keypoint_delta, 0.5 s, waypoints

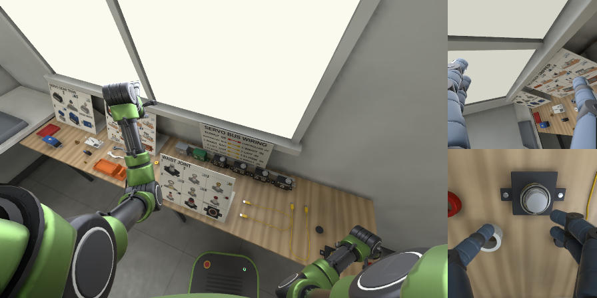R 574 921 84, -1 100 0, -96 -1 27, 70, tips 0 -45 145, 12 42 147, -12 43 147. L -371 498 632, -22 41 89, 10 91 -39, 126, tips 0 75 145, 12 -74 147, -12 -74 147. Base. Camera 1747, 0 81 59, 100 0 0

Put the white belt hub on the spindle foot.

R593527537498500496500499504t500500500i500500500m500500500 L502500501 B500500500
